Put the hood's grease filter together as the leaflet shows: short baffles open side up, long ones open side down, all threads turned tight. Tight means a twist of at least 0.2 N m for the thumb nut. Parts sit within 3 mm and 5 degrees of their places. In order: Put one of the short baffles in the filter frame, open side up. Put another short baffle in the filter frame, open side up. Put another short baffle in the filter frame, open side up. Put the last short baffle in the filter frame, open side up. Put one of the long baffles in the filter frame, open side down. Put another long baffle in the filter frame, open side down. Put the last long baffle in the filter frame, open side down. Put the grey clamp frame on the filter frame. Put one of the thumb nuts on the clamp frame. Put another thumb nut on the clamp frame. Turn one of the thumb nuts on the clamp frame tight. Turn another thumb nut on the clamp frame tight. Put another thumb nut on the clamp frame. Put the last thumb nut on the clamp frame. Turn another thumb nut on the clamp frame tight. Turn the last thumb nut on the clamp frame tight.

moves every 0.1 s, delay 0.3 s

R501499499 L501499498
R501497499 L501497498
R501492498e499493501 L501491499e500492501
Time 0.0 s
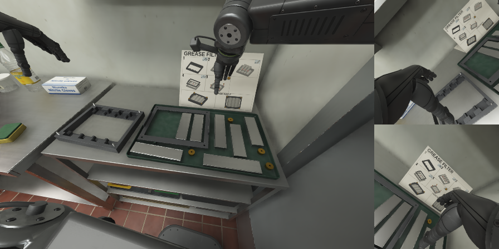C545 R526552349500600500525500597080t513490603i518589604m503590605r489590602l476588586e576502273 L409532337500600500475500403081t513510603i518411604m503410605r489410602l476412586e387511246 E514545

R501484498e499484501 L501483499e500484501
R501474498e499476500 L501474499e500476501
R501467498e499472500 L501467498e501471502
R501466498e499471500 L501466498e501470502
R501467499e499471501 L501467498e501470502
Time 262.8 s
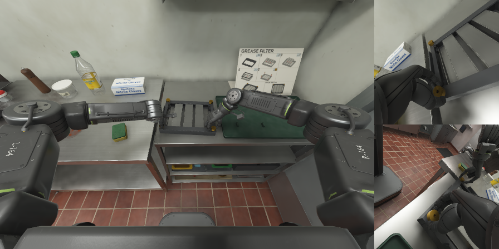C551 R535632352511599501402511484022t513521604i520557605m505556605r492534555l482533550e593564300 L466632357503599490523489403024t512478605i520444605m505440605r492466556l482467550e408561301 E500550

R499500500501561499500r500500498l500500498 L501500499500561500500i500505499r500500498l501500498
R500500500501567500500i499496499r500500498l500500498 L501500499500567500500t501488497m500506499r500500498
R500500500501567502500 L501500499501567500500t501487496i499507498m500507498r500500498l500500498
R500500499501565502500t503515496r500501498l500501498e510489493 L502500499501566499500r500500498l500500498e493496495
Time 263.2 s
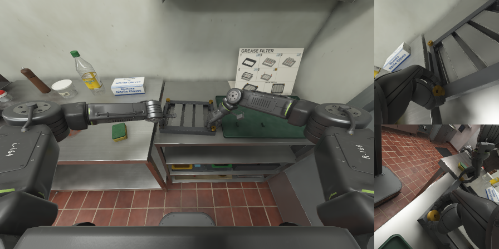C551 R535631352512599500401512493020t512522604i520555605m506555604r491534552l483533547e594562299 L467631357502599490515489402021t513477604i520444605m505443605r492467553l482467548e407561301 E500550

R500500499501565502500 L501500499501565499500t501487496r500500498e500499500
R500500500502567501500e503514497 L502500499501567499500r500500498l500500498
R501499500502570501500t504513496r500501498l500501499 L502500498501569499500r500499498
R501500500503573500500e485516510 L502500498500573499500
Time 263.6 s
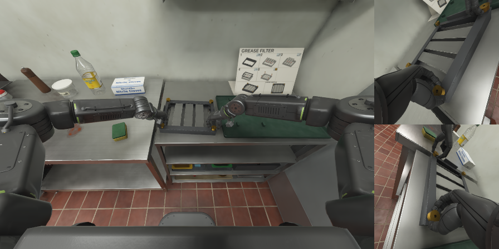C550 R536631352510599493421513560020t511522604i520555605m506556604r492534549l482533545e600554296 L467631357493599490447488416020t513476604i520444605m505443605r492467551l483467545e402557298 E500550

R501500501502575500500e472508519 L502499497499575498500
R501500500502560499500t503512497i499493498m499492498r500501499e472500519 L502499497499560497500
R500500500502537499500t502511498i499494499m499494499e478494515 L502500497499538497500t499488497i500505499m500504499l500499500
R500499500502517499500t501505499i500498500m500498500 Lt499495499i500502500m500502500
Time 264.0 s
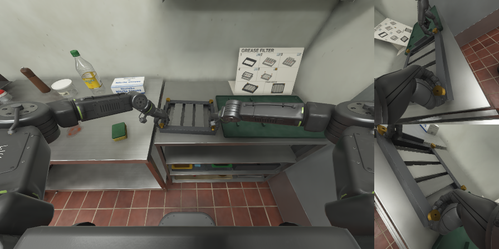C551 R535631352502599488480513597020t512524604i520556605m505557605r492535547l482534543e599558296 L466631357487599497405487472020t514477604i520445605m505444605r492466548l482467544e404561299 E500550

Rt500501500i500501500m501501500r500499500 L503499498t500500499i500499500m500499500l500501500
R501499499t501500500i500503500m501502500 L502498498t500501500i500498500m500498500l500501500
R501498499500499500500t501499500i500503500m500502500 L502498498500499500500t500501500i500497500m500497500
R500497499500481500500t501499500i500503500m500503500 L501497499500481500500i500497500m500497500
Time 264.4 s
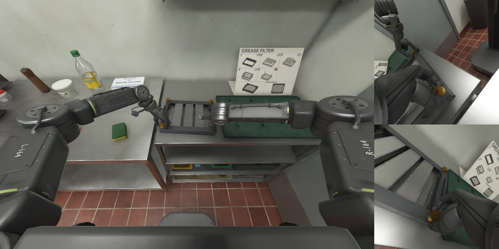C551 R536631352497599490531511595021t511522604i520555605m505556605r492536547l482535543e593557301 L467631356490599503403489523021t514478604i520445605m505444605r492466548l482466543e411565303 E500550

R499497499499458500500t501496500i500505500m500505500r500500501e516491490 L500497500500458501500t500503500i500495500m500495500
R499497499500439500500t501495500r500500503l501498502 L500497500500439500500t499504499i500495500m500495500r500500503l500500502
R499496498500430500500t501494500i500504500m500503500r500499503l500499504 L500496500500430500500r500501503l501500503e476473488
R499497498501429501500t501497500r500499505l500499503 L500497499501430498500t499502500r500501503l500500505
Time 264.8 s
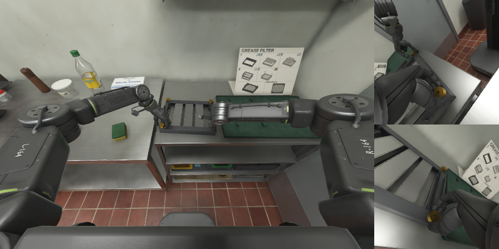C551 R535631352497599490529511595025t511520604i520558605m505559605r492535547l482535543e593557300 L467631356490599503403489521027t514481605i520442605m505442605r492466548l482467544e411565302 E500550

R500497499501431501500t500499500m500501500 L501497499501432498500i500499500r500500504e489479494
R500498500501434501500t500505500i500497500m500497500r500500505l501500504 L501498499501434497500t499497500i500502500m501503500r499500504l500500504
R500498501502435502500i500493500m500495500 L501499499501434498500t499495500i500504500m501504500
R498498500501434502500t500505500i500496500 L500499500501434499500m500504500
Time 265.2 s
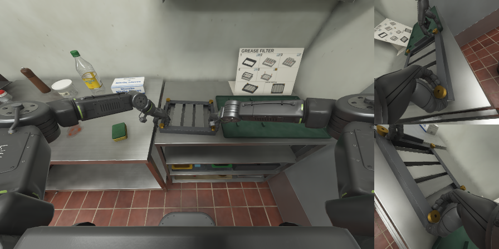C551 R535631352505599488463513592035t513515604i520563605m505563605r492534550l482533546e599553297 L466631357488599495412487455035t514485604i520437605m505437605r492467551l482467546e403558299 E500550

R499500499501430502500t500504500i500496500m500495500r500500501l500500501 L499500501502430499500t500496500i500504500m500504500
R498501497500426502500t500504500i500496500m500495500e473528516 L499501501502427500500t500496500i500504500m499500500
R498501497500439503500 L498501501502439500500i500504500
R498501497500461503500t500501500i499500500m500499500 L498501500502460500500t500497500i500504500m500499500
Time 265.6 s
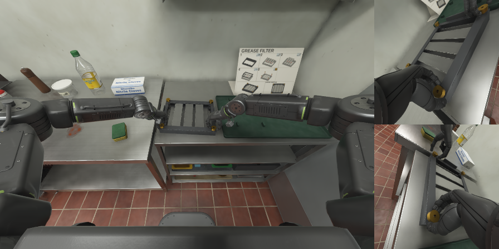C551 R536631352512599494412513546027t513519604i520558605m505559605r492534555l482533550e599555296 L467631356495599489461488409028t513481604i520440605m506440605r491467555l482467550e402557298 E500550

R499500497500481502500t500507498i499498499m500498499r500500499l500500499 Lt500499500i499500500m500502500
R499500498500494500500t500513497i499496499m500496498r500500497l500500498 L499501498501494501500t501493498i499502499m500505499r500499499l500500498
R499500499500515499500t500515496i500494499m500495498 L500501499500515501500t501492498r500500497l501500498
R499500500500540499500t500515496i500494499m500493498l501500498e517490490 L501501499499540500500t501492498i500504499m500504499e486493492
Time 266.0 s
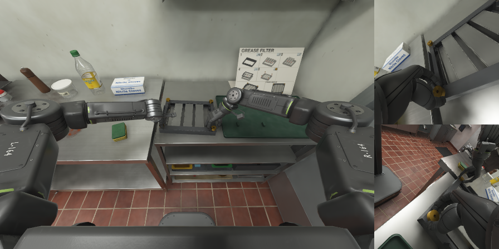C551 R535631352511599502402511482023t513521605i520556605m505556605r492534556l482533550e593562300 L466631356503599490526489404024t512479604i520444605m505440605r491467555l482467550e408561301 E500550

R499500500501559499500t501515496r500500498l501501498 L501500499499558500500t501492498m500504499r500500498l501500498
R499500500501566500500r500500498e520471489 L501500498500567500500t500490498i500505499m500504499r500500498l501500498
R500500500501567501500r500500498l500500498 L501500498501567499500t500489497i499506499m500506498r500500498e487488492
R500500500501565502500t502515496r500500498l500500498e507476496 L501499499501565499500t500488497i499507499r500500498l500500498
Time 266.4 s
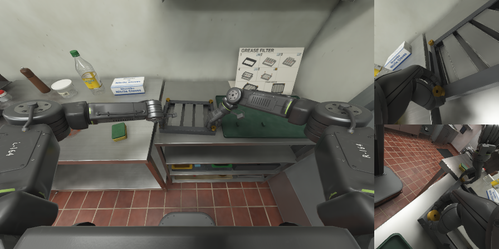C551 R535631352511599501402511483020t513522604i520555605m505555605r492534553l482533548e594562299 L466631357502599490524490404021t513477604i519444605m505443605r491466553l482467549e407561301 E500550

R500499499501563502500 L500499499501563499500m500507498r500500498l500500498
R500500499501564502500r500500498l500500498 L501499500501564499500i499507498r500500498
R501499500501567501500 L501499499501567499500r500499498l500499498
R501500500502572501500 L501499499500571498500
